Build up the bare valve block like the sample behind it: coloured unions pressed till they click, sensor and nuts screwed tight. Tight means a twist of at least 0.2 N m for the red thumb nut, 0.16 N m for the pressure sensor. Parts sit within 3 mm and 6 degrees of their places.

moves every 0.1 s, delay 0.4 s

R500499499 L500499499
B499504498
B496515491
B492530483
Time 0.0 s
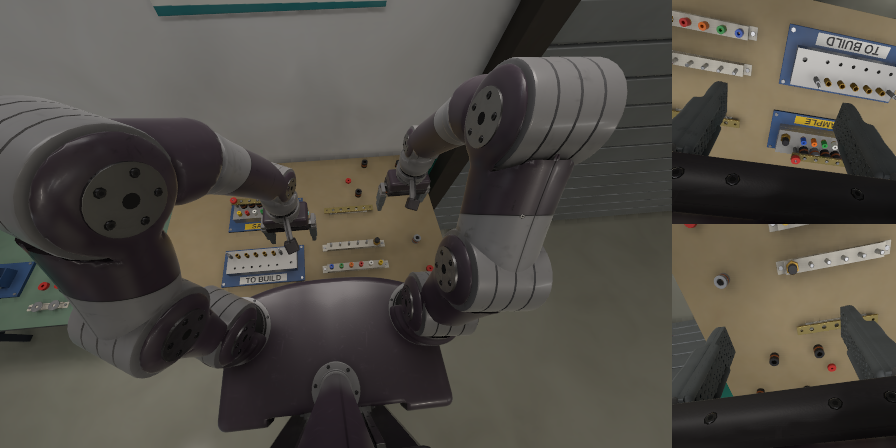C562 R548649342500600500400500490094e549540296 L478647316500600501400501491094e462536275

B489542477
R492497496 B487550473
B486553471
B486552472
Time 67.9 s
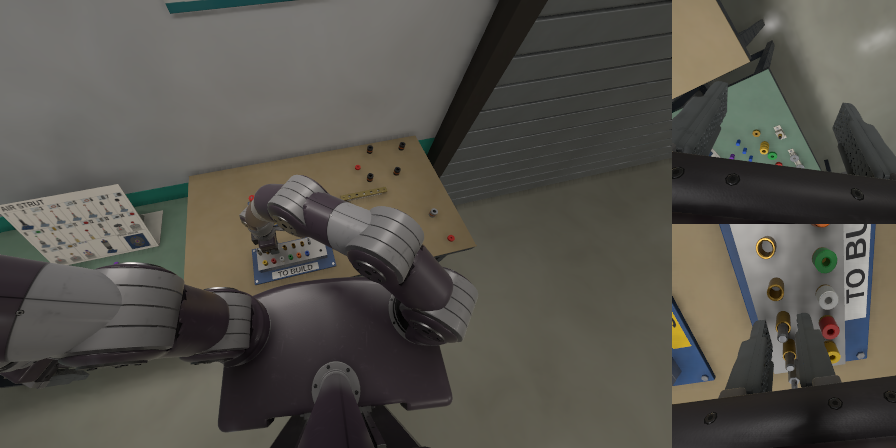C562 R450703329500600500523500403024e490594306 L382645252500600501463501407094e430537256

R551487515
R559498518
R561503519
R562505519
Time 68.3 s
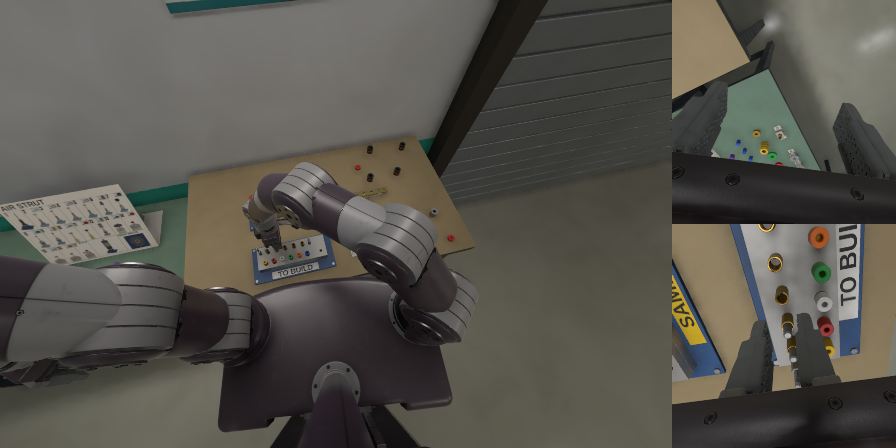C562 R454695331500600500523500403024e494586306 L382645252500600501463501407094e430537256

R562506519
R562506518
R563506518
R563506519
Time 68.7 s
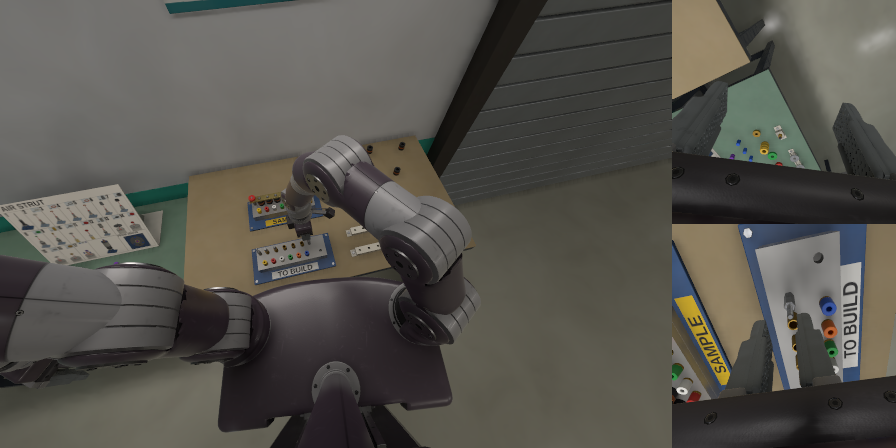C562 R478693339499600500523500403024e506578312 L382645252500600501463501407094e429537256

R563506519
R560508518
R555512516
R546517513500499499500e529517511 Le500500499
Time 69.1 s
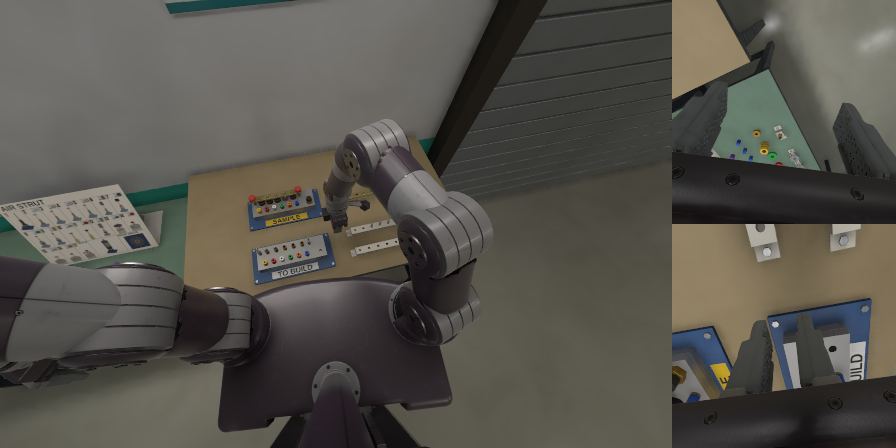C562 R508696349499600500523500403024e522576320 L382645252500600501463501407094e429537256

R532523509
R519525505
R508523502
R502516500
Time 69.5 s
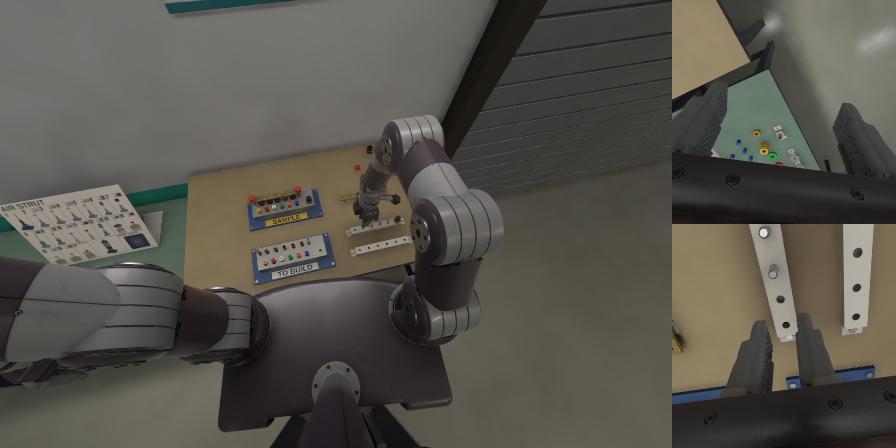C562 R532700356499600500524500403024e538579327 L381645252500600501463501407094e429537256

R501507499
hold
hold
hold
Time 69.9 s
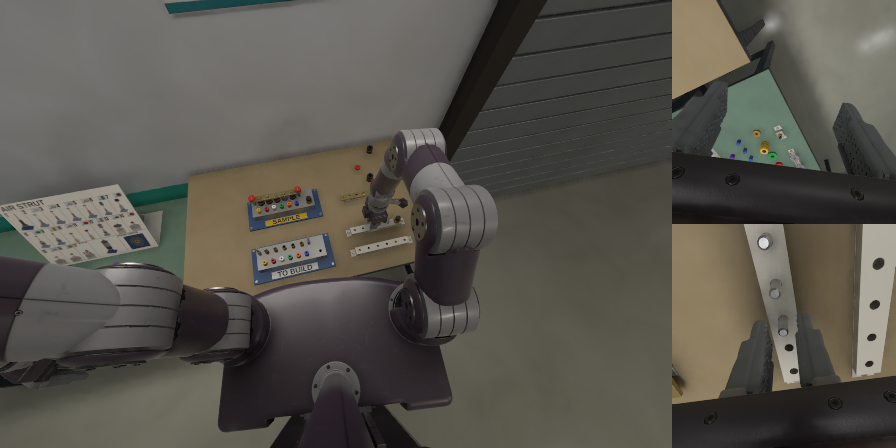C562 R539711358500600499524499403024e543589331 L381645252500600501463500407094e429537256

R501500500500500500476
hold
hold
hold
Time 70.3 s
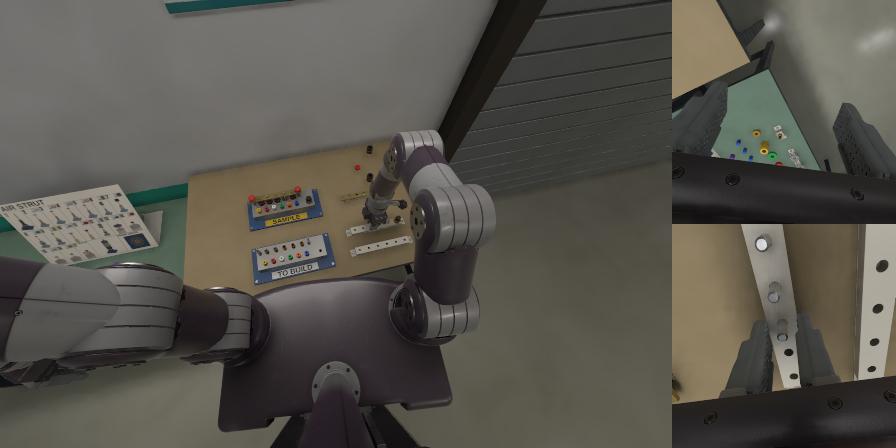C562 R539712358500600500524500403024e543590332 L381645252500600501463500407094e429537256

R500495499
R500486499
R494477497
R477472492
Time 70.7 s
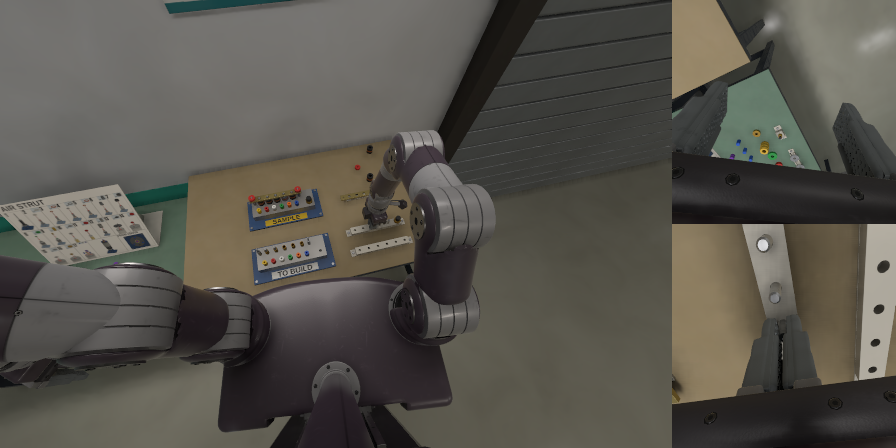C562 R539712358500600500524500403007e543590332 L381645252500600500463500407094e429537256

R460472486
R449477483
R443481481
R442482481
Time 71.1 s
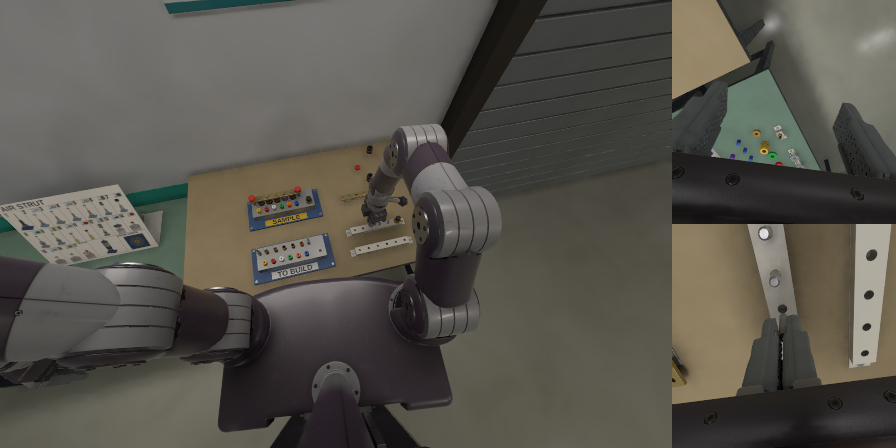C562 R536705357500600500524500403007e542585330 L381645252500600500463500407094e428537256

R443483481
R443483481
R442483481
R443483481
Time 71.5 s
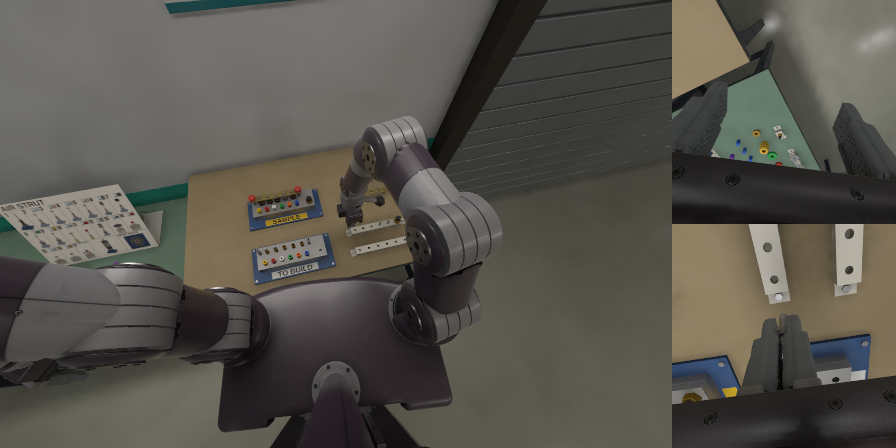C562 R514695350501600500524500403007e529576322 L382645252500600500463500407094e429537256

R442484481
R441487481500500501500
R446497483
R456517486
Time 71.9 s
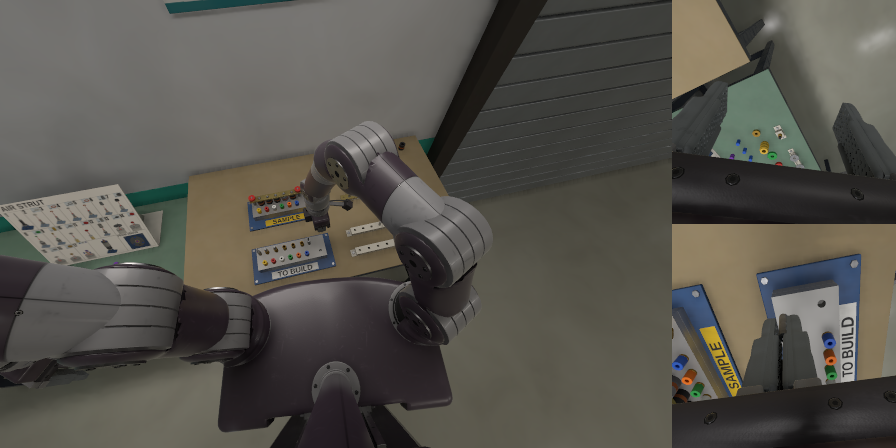C562 R492688343501600500524500403007e515572313 L382645252500600500463500407094e429537256

R469530489
R484529495
R496521499
R500510500
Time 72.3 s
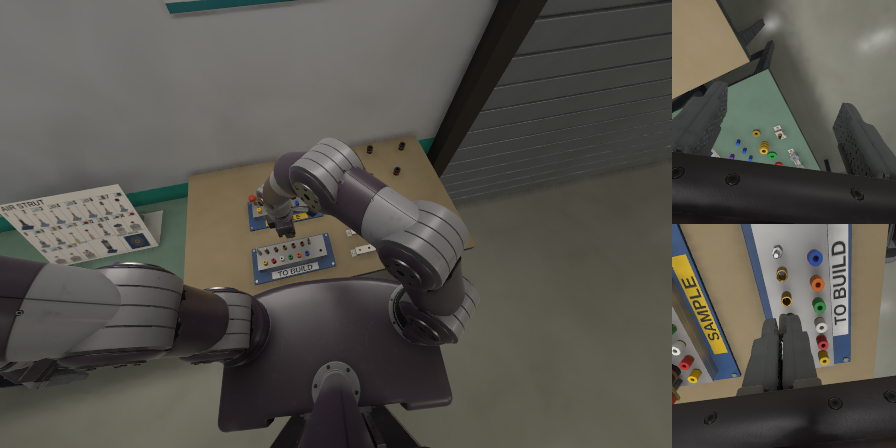C562 R464684334501600500524500403007e503574307 L382645252500600501463500407094e429537257

R501502499
hold
hold
R501500500
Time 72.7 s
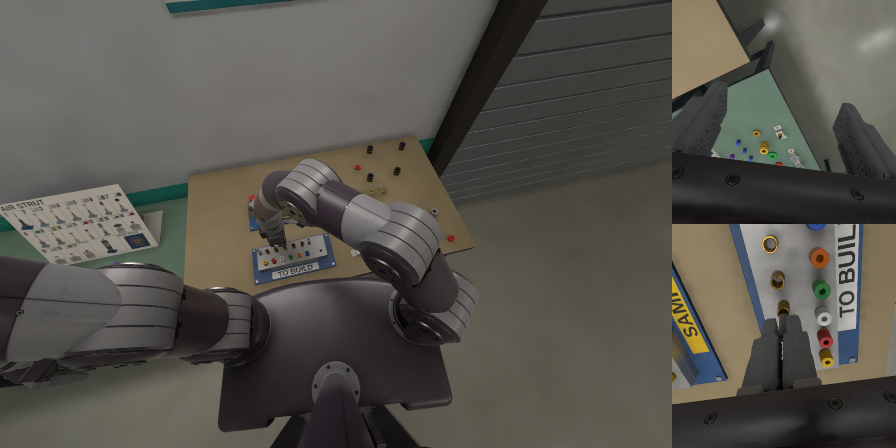C562 R458696331500600500524500403007e495585307 L382645252500600501463500407094e430537256

R501502500
R502504500
R502504500
R501504500
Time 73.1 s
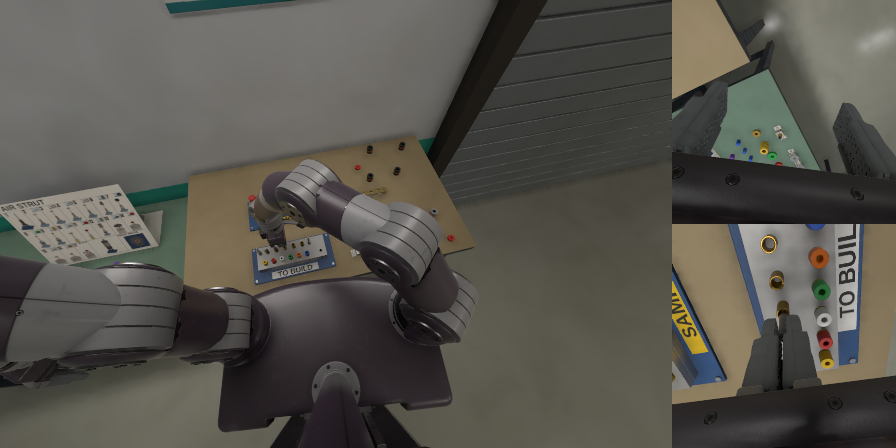C562 R458696331500600500524500403007e495585307 L382645252500600501463501407094e429537257

R501505500
R501505500
R500505500
R500505500
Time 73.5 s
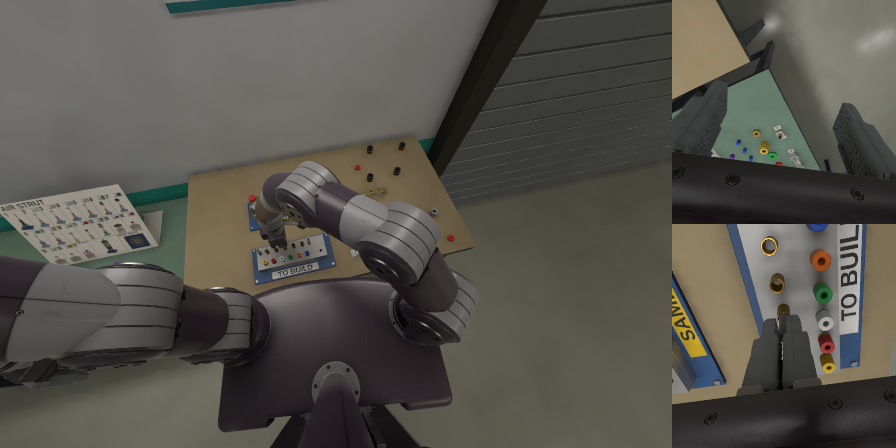C562 R458698332500600500524500403007e495586307 L382645252500600501463500407094e429537256

R501504499
R501504499
R501505500
R501503500
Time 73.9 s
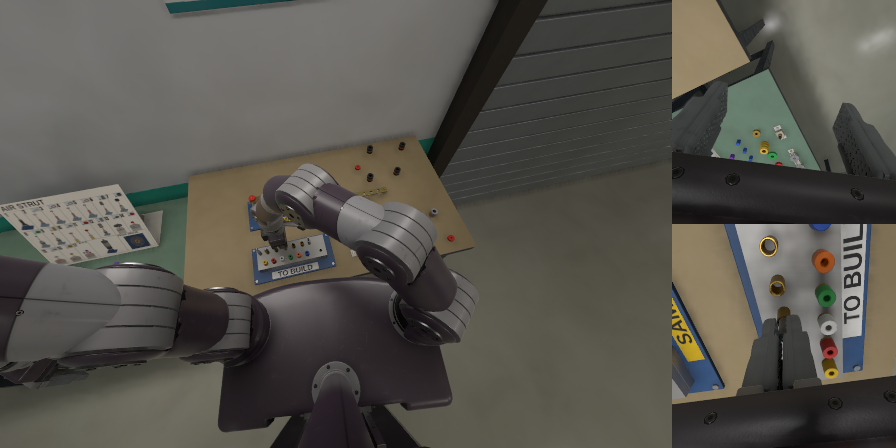C562 R458700332500600500524500403007e494588308 L382645252500600501463500407094e429537256

R501501500
hold
hold
R501500500500500500517
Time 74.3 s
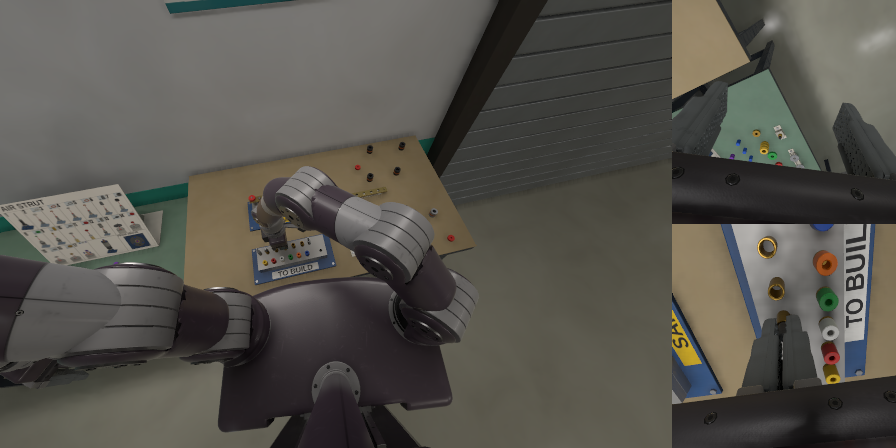C562 R458703332500600500524500403007e494590308 L382645252500600501463500407094e429537256

hold
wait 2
R501496499
R501490499
R505482501
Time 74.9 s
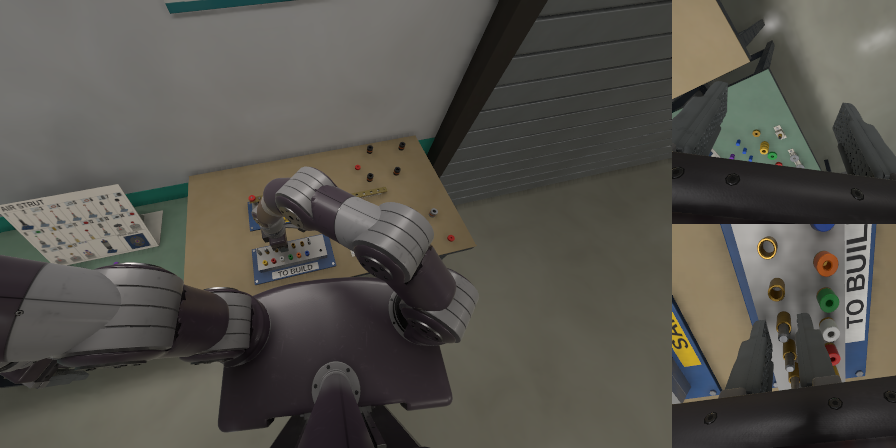C562 R458703332500600500524500403024e494591308 L382645252500600501463501407094e429537256

R519475505
R534475510
R548487514
R558499517
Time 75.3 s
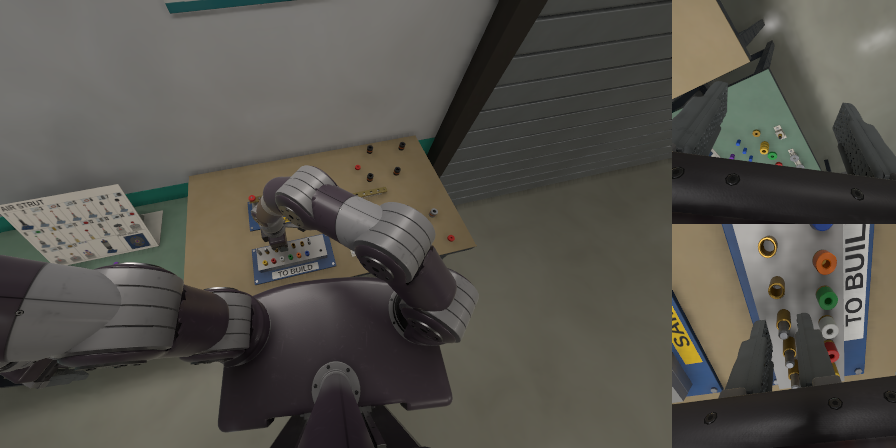C562 R458701332500600500524500403024e494589308 L382645252500600501463500407094e429537256

R561505518
R561506519
R561507518
R562508518
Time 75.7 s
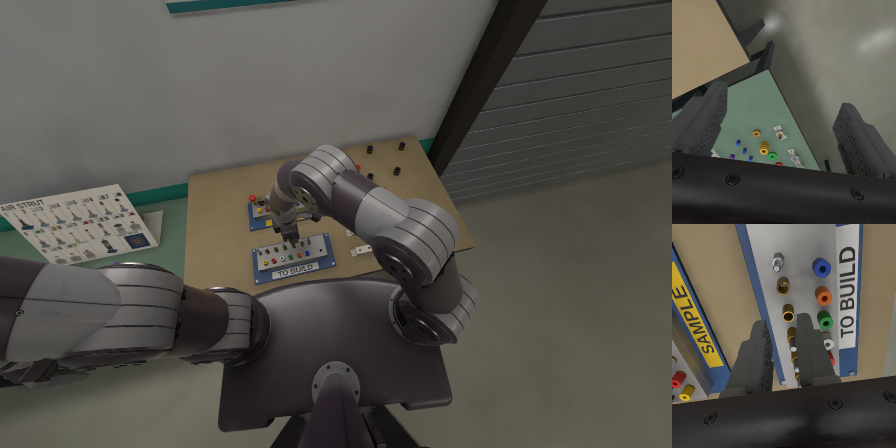C562 R468692335500600500524501403024e503579310 L382645252500600501463501407094e430537257

R561507518
R561507518
R561508518
R560509517
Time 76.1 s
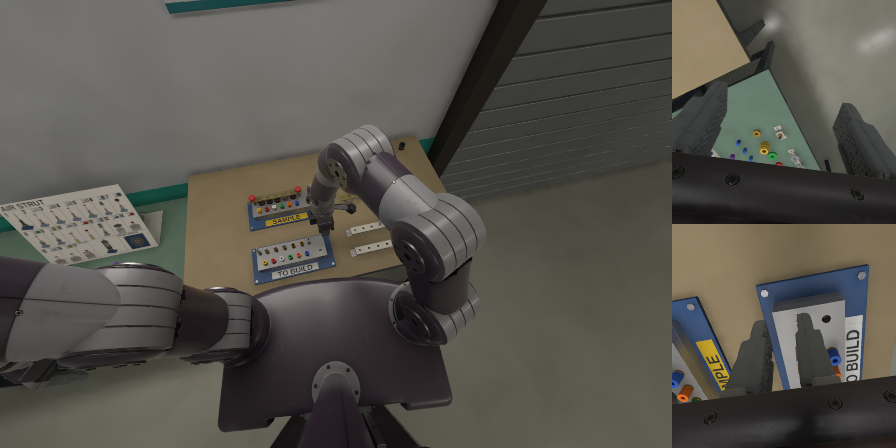C562 R494695343499600500524500403024e517576318 L382645252500600501463501407094e429537256

R557510516
R550513515
R539519512
R526522507
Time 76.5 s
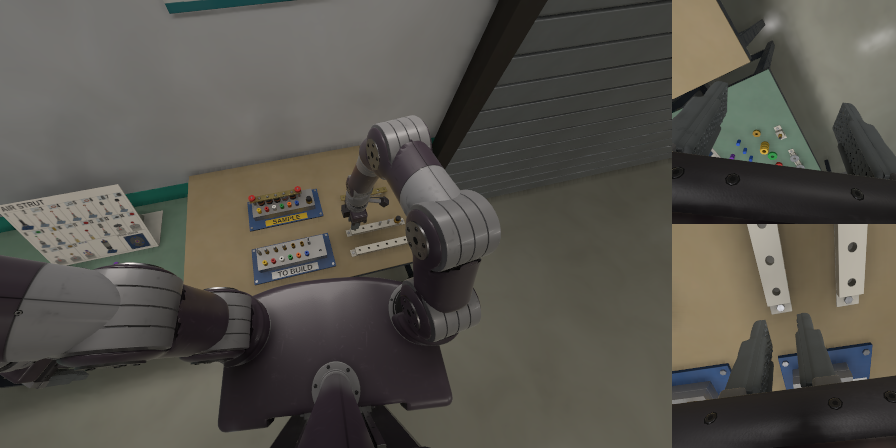C562 R524698353499600500524500403024e533578325 L382645252500600501463501407094e429537256

R513521503
R503516501
R500508499
R501502499
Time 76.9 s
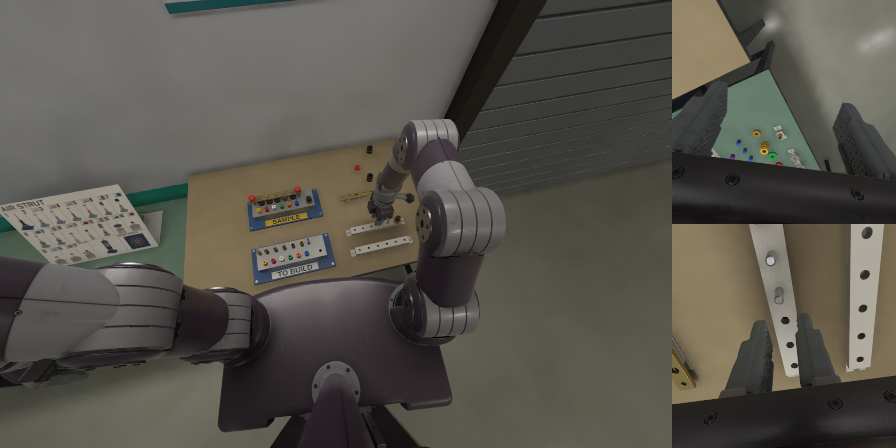C562 R544705360499600500524500403024e547584331 L381645252500600501463501407094e428537256

R501500499
hold
R501499500500500500476
hold
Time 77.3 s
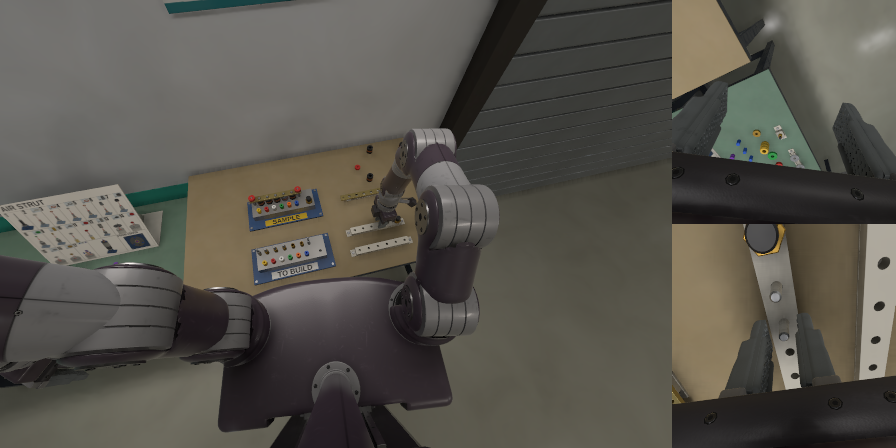C562 R548712361500600500524500403024e549590333 L381645252500600500463500407094e429537256

R500500499
hold
R501497499
R501487499e501490494
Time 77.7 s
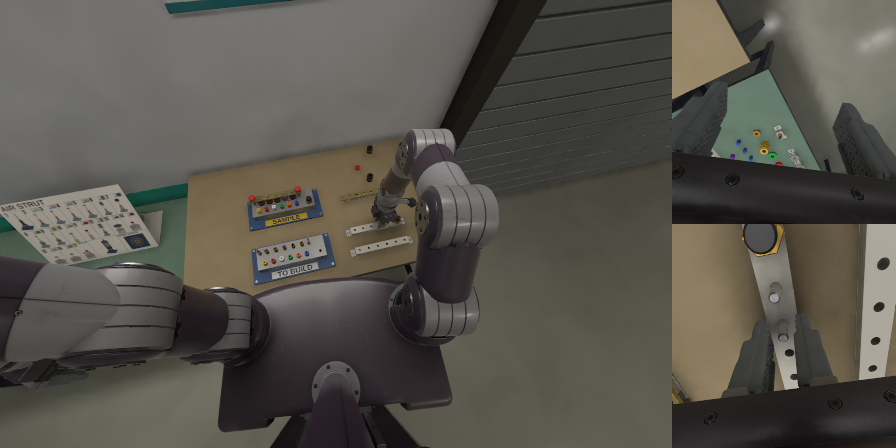C562 R548712361500600500524500403008e549590333 L381645252500600500463500407094e429537256

R494477498e496482489
R474472491
R455473485
R443478481
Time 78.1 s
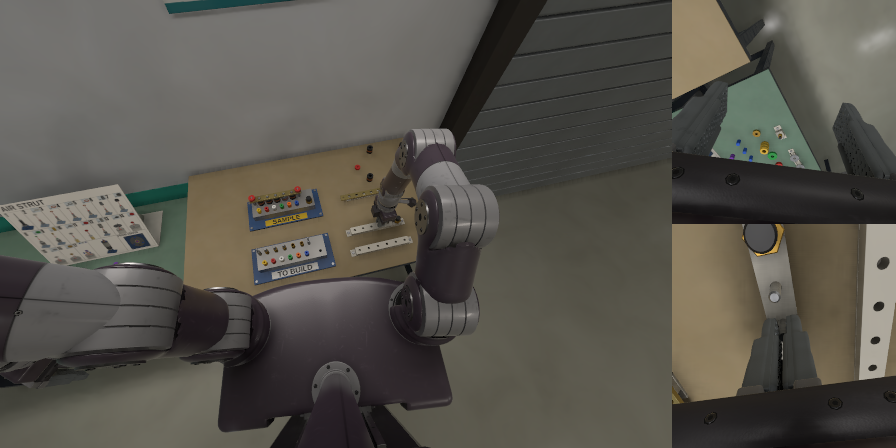C562 R548711361500600500524500403007e549590333 L381645252500600500463500407094e429537256

R437482479
R436485479
R435485479
R435485478
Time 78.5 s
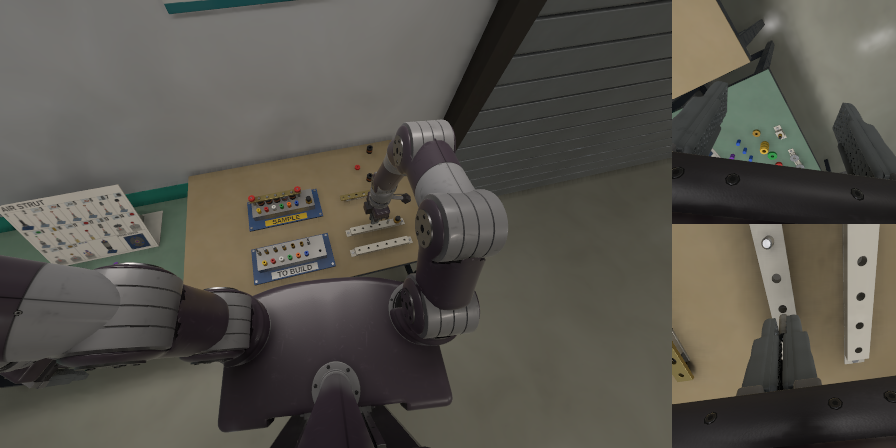C562 R537700357501600501524501403007e541580327 L381645252500600500463500407094e428537256

R436485479
R436486479
R436489480
R440501481
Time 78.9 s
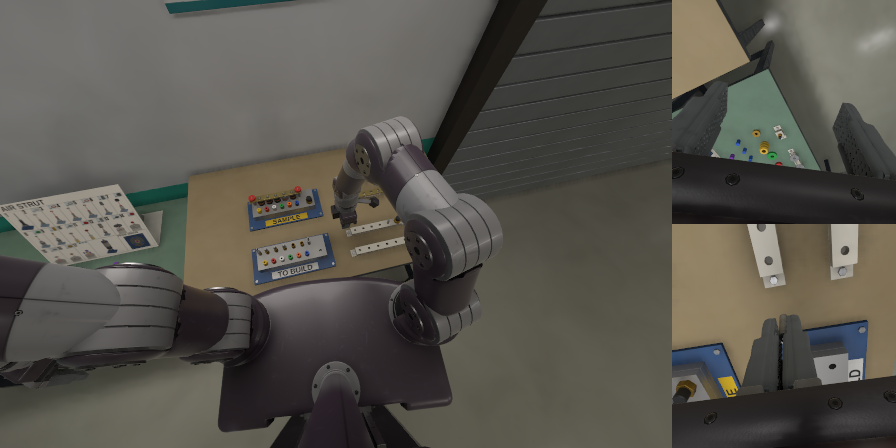C562 R509693348501600501524500403007e524574319 L382645252500600500463500407094e429537256

R449513483
R470520490
R488521496
R498513499
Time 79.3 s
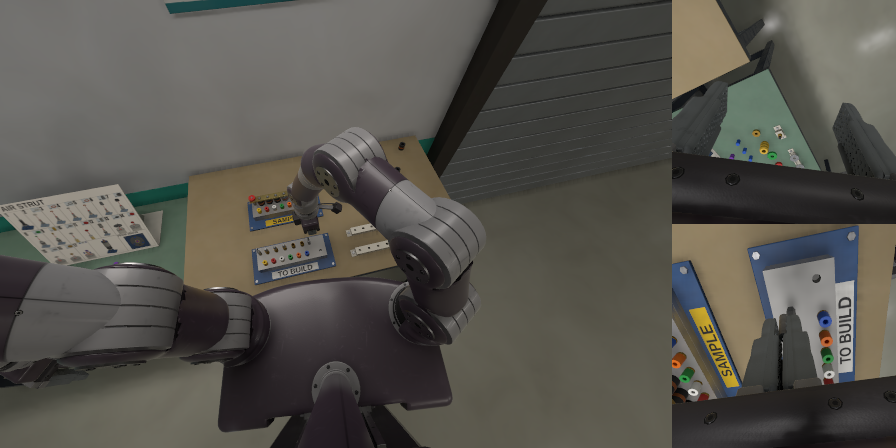C562 R480687339501600501524500403007e509573310 L382645252500600500463500407094e429537257

hold
hold
hold
R500500499
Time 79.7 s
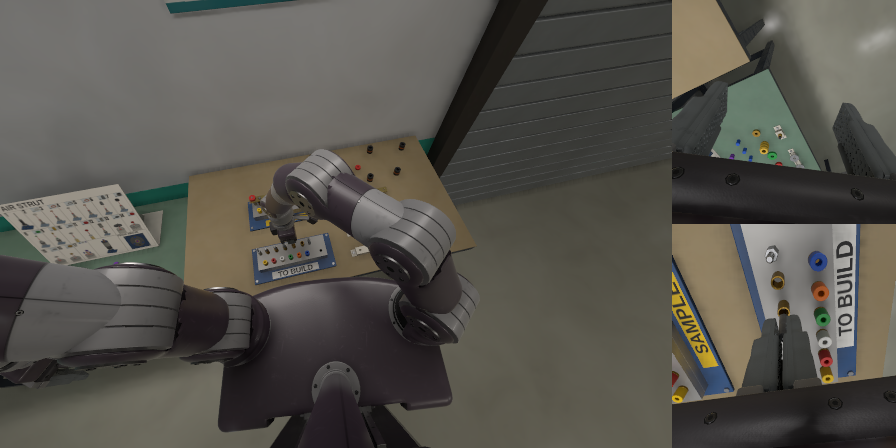C562 R466694334501600500524500403007e500582309 L382645252500600501463500407094e430537257

R500502500
R501503500
R502504500
R502505500
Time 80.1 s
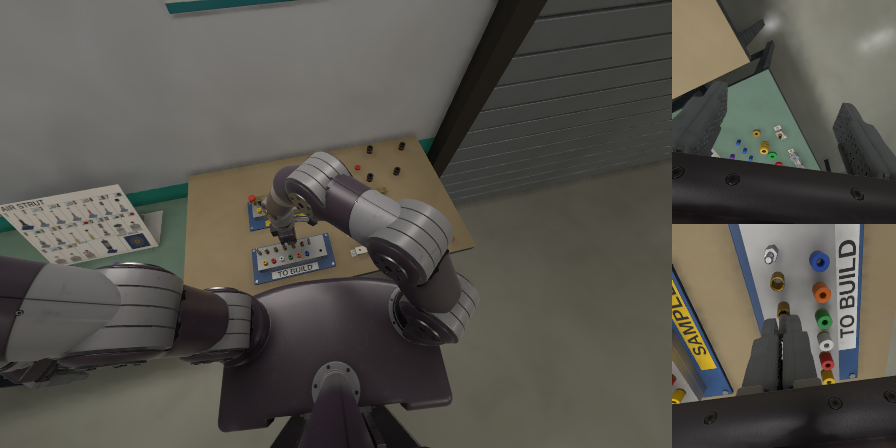C562 R466696334500600500524500403007e499583309 L382645252500600501463500407094e429537256

R501505500
R500505500
R500505500
R501505499
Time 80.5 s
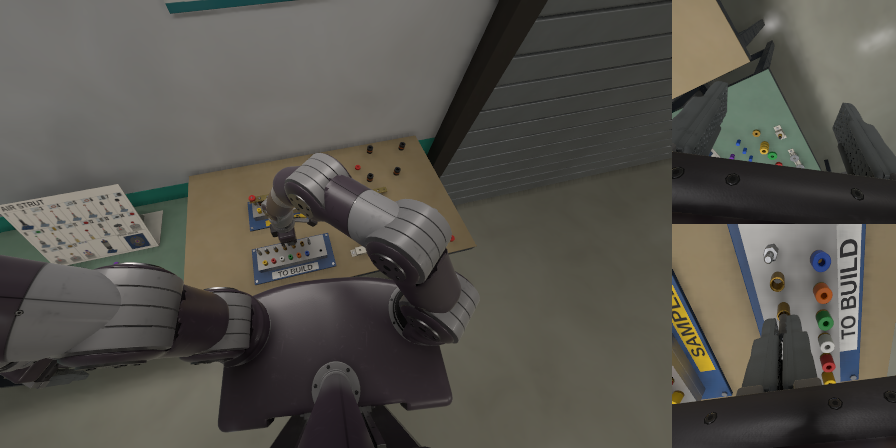C562 R466697334500600500524500403007e499584309 L382645252500600501463500407094e429537256

R501504499
R501504500
R501505500
hold
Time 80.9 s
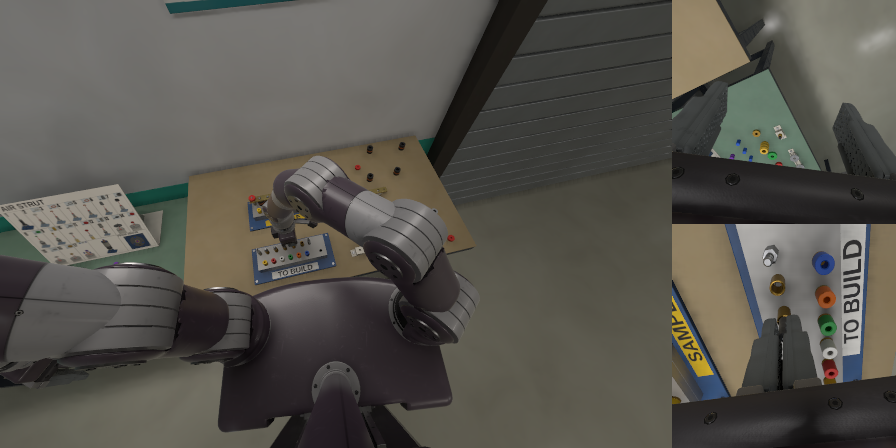C562 R465700334500600500524500403007e498586309 L382645252500600501463500407094e429537256

R501501499
hold
hold
hold
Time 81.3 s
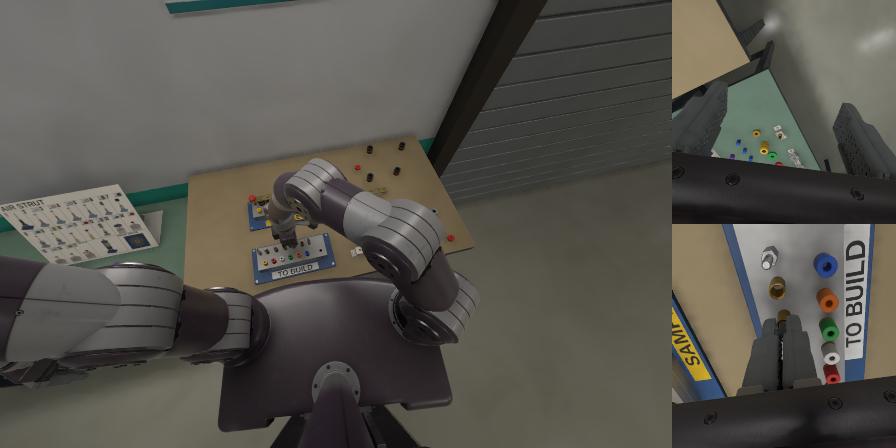C562 R465702334500600500524500403007e498588310 L382645252500600501463500407094e429537256

R501500500500501500517
hold
hold
R501494500
R501487500
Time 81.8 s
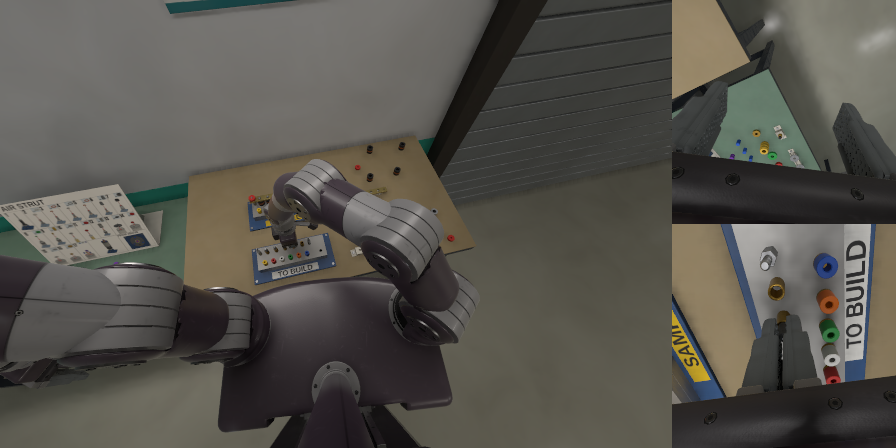C562 R465703334500600500524500403007e497588310 L382645252500600501463500407094e429537256

R512479503
R530473508
R548480514
R561495518
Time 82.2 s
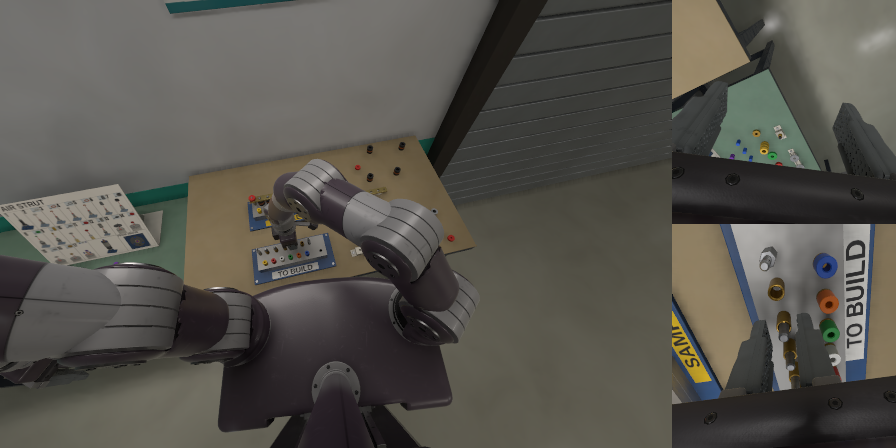C562 R466703334500600500523500403024e498588310 L382645252500600501463500407094e429537256

R568506520
R568509520
R568510520
R569510520
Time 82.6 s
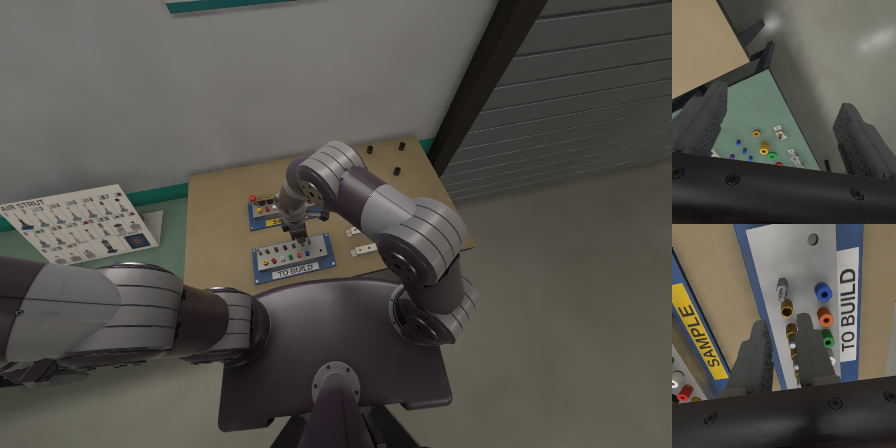C562 R477693338500600500523500403024e506578311 L382645252500600501463501407094e430537257

R570510520
R569510520
R568510520
R565510520
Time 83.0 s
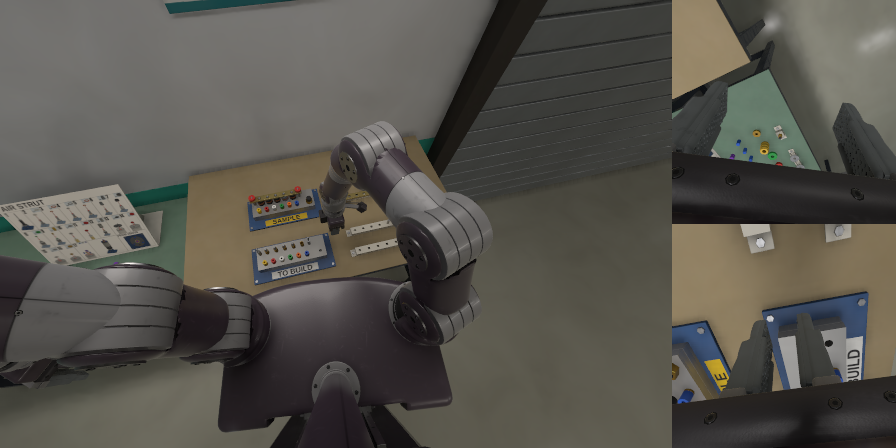C562 R506696347499600500523500403024e522577320 L382645252500600501463501407094e429537256

R558514517
R546519513
R531520508
R513519503
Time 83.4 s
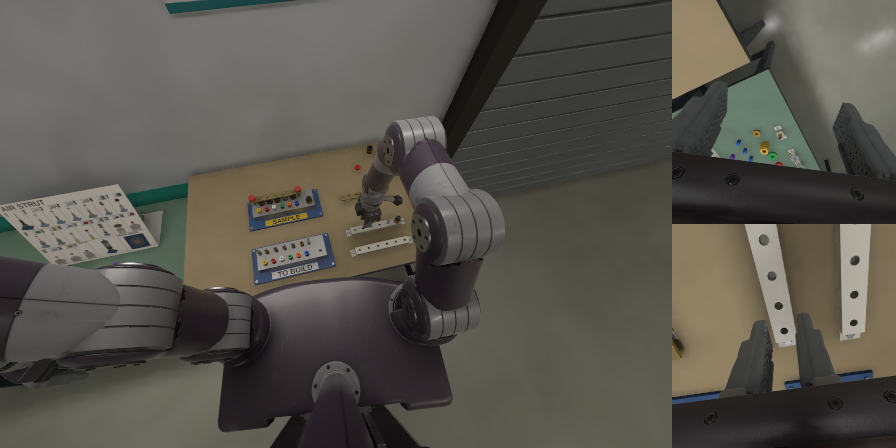C562 R535701356499600500523500403024e541580328 L381645252500600501463501407094e429537256

R503513500
R501505499
hold
hold
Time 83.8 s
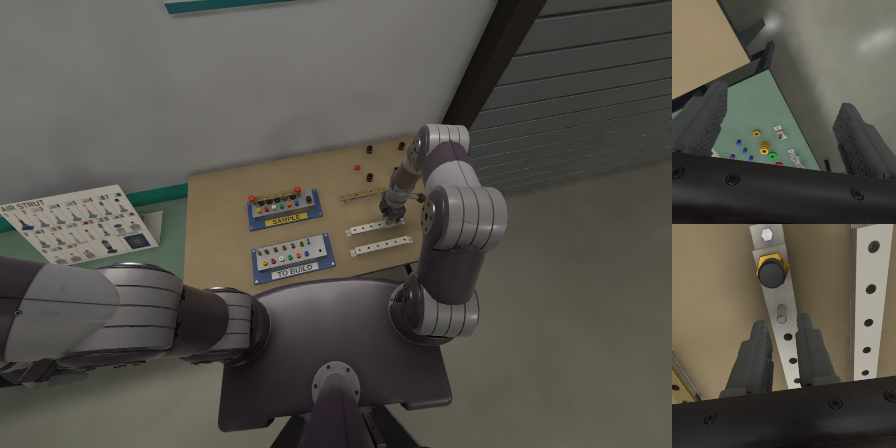C562 R555708362499600500523500403024e554588333 L381645252500600501463501407094e428537256

R500500499500500500476
hold
hold
hold
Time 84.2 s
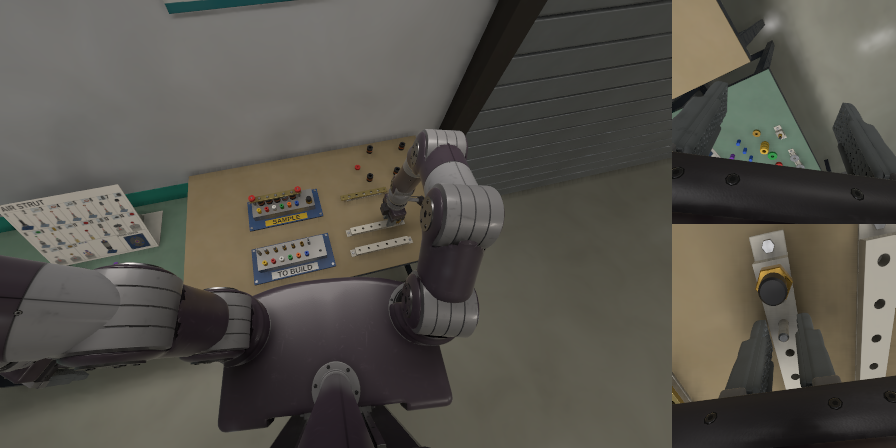C562 R556712363500600500523500403024e555591334 L381645252500600500463500407094e429537256

R501499499
R501492499
R501482500
R487475495
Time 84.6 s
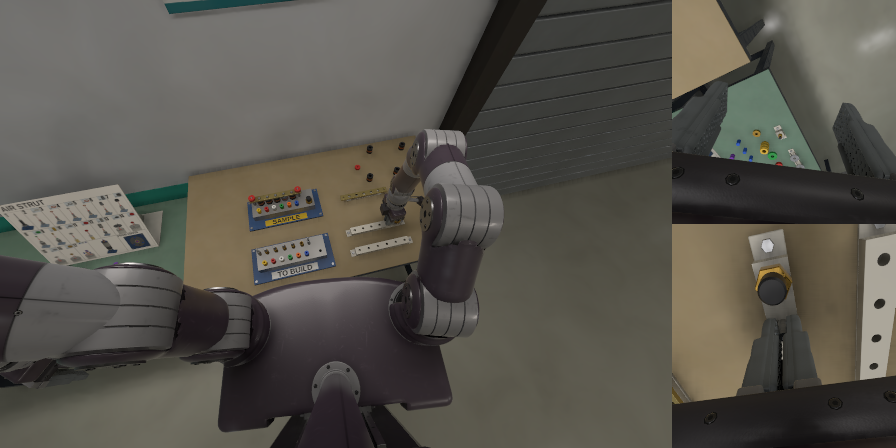C562 R556712363500600500523500403007e555591334 L381645252500600500463500407094e429537256

R465472488
R448474483
R439480480e461481482
R435484479e460485481
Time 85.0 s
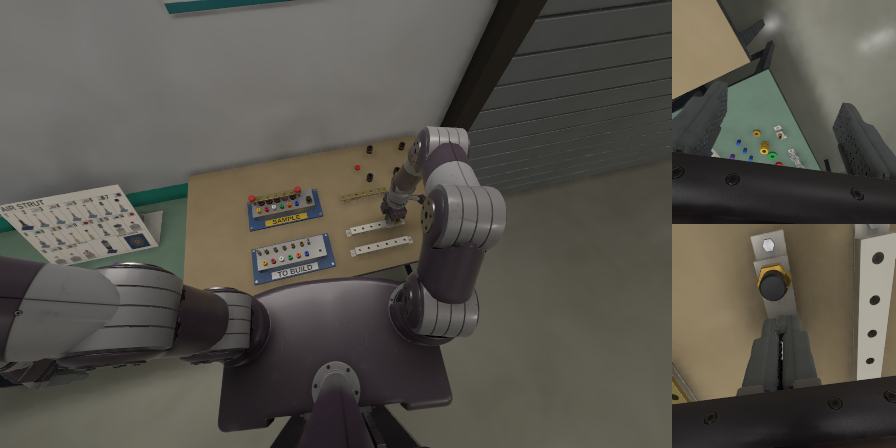C562 R556708363500600500523500403007e554588333 L381645252500600500463500407094e428537256

R435485478e461488481
R436485479
R436485479
R436485479
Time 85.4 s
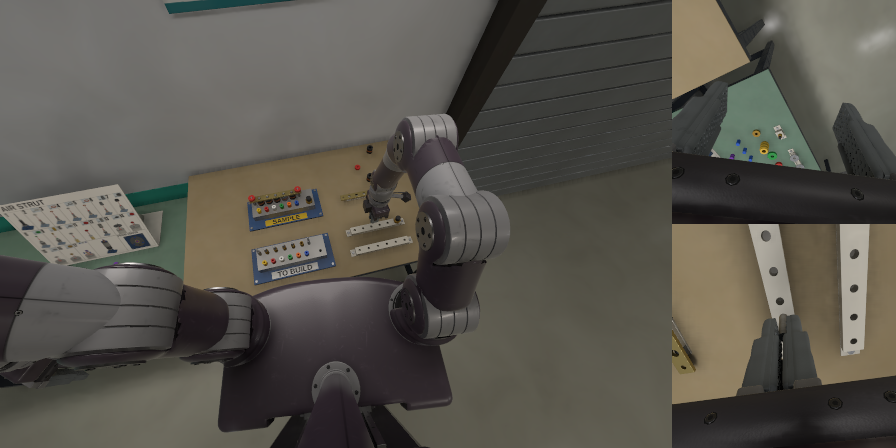C562 R535697356501600501523500403007e540577326 L382645252500600500463500407094e429537256

R434485479
R437494480
R441506481
R457516485
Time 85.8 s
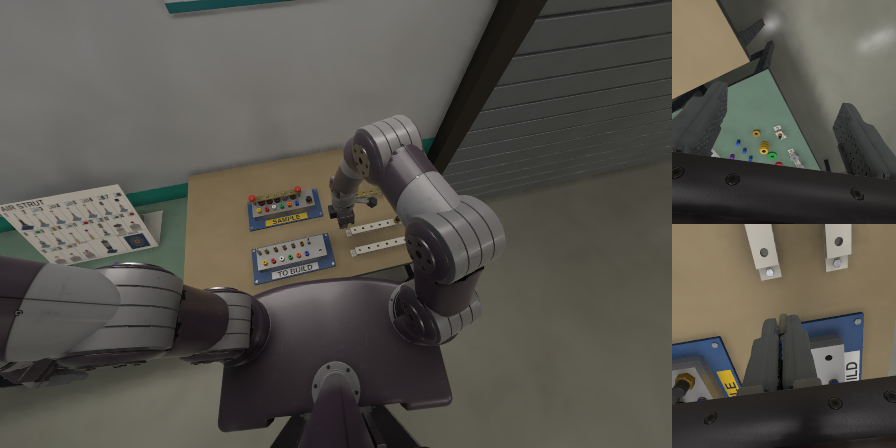C562 R507691347501600501523500403007e523573317 L382645252500600500463500407094e429537256

R478522492
R493519497
hold
R501501500
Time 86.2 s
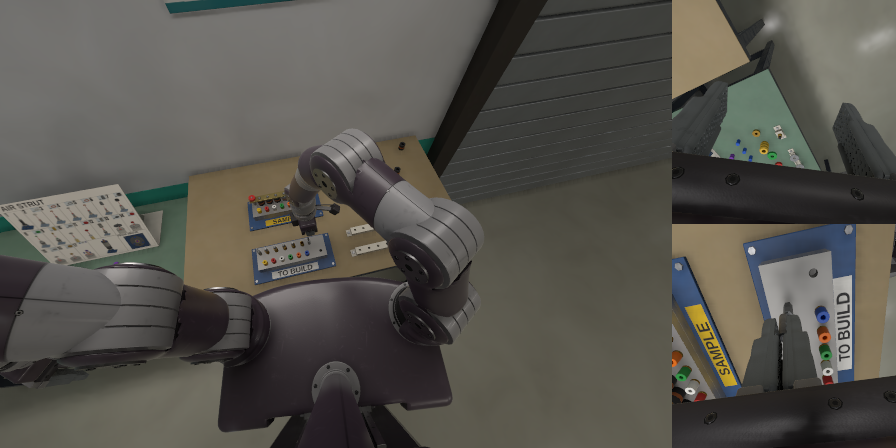C562 R479689338501600500523500403007e508574310 L382645252500600500463500407094e429537257

hold
hold
R500501500
R501503500
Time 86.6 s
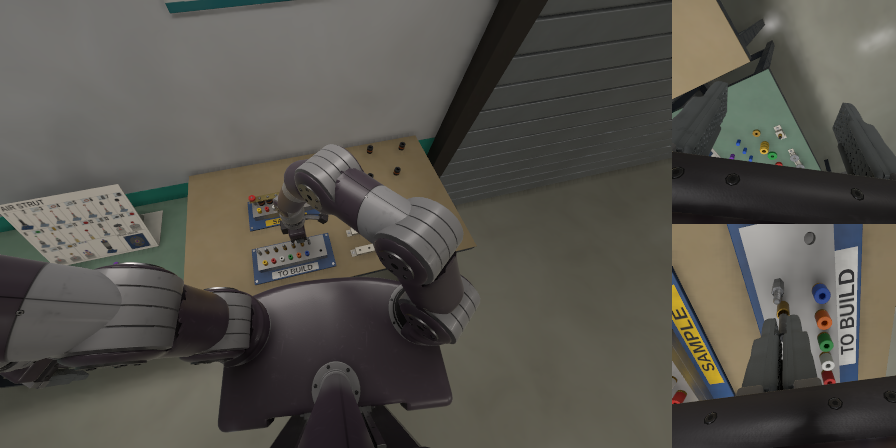C562 R473696335500600500523500403007e503581310 L382645252500600500463500407094e430537256

R502504500
R502504500
R501505499
R501505499
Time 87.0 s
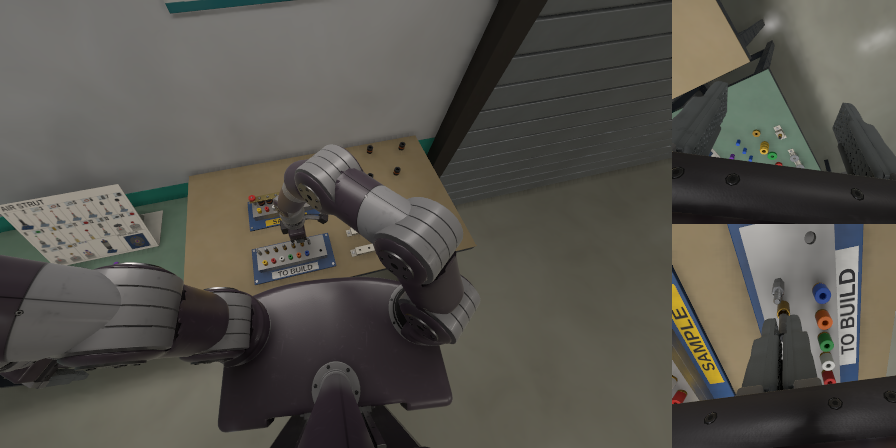C562 R473696336500600500523500403007e503581311 L382645252500600501463501407094e429537256

R501505500
R501505500
R500505500
R500505500
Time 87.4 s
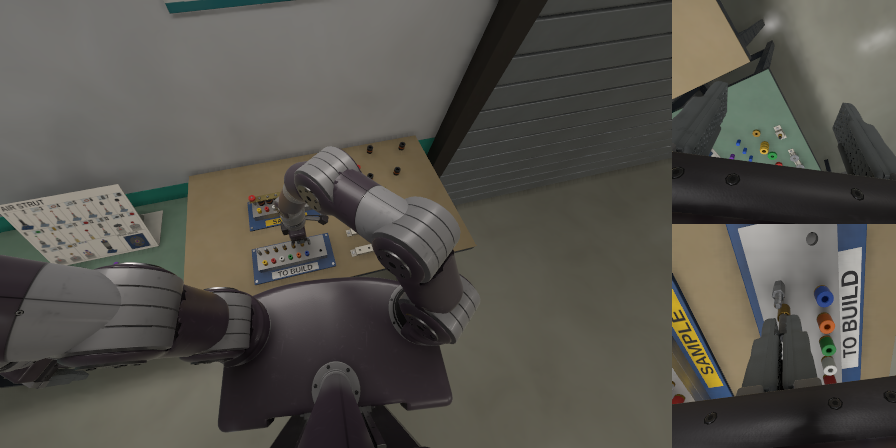C562 R473698336500600500523500403007e502583311 L382645252500600501463500407094e429537256

R501504500
R501504499
hold
R501500500
